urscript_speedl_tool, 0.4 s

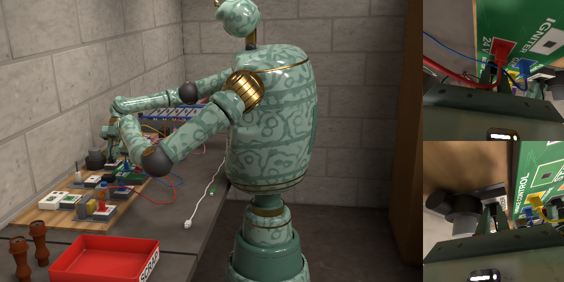R -412 586 1662, -13 81 -56, 97 1 -22, 15. L -281 585 1587, 9 81 58, -98 -3 20, 15. Base. Camera 641, -1 31 95, 100 4 0

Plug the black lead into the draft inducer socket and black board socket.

speedl(in_tool([-0.020, -0.001, -0.028, 0.00, 0.00, 0.00]), a=5) # right
rq_move(255) # right
speedl(in_tool([-0.022, 0.002, -0.030, 0.00, 0.00, 0.00]), a=5) # left
rq_move(255) # left
set_base([0.000, 0.000, 0.000])
